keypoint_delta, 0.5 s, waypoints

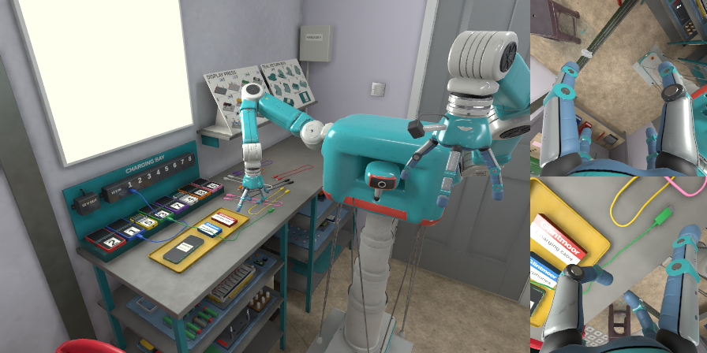R -55 640 1127, 0 100 0, 81 0 -59, 25, tips 0 -19 111, 93 0 112, 0 20 111, -96 0 108. L 322 258 514, 0 100 1, -83 0 56, 126, tips 0 73 123, 73 0 123, 0 -73 123, -73 0 123. Base. Camera 741, -1 42 91, 100 2 0

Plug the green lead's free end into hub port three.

R503498504496501503504501498t500500500i503500497m500500500r499500500 L505496508499499498499499498m500500500 B400500500
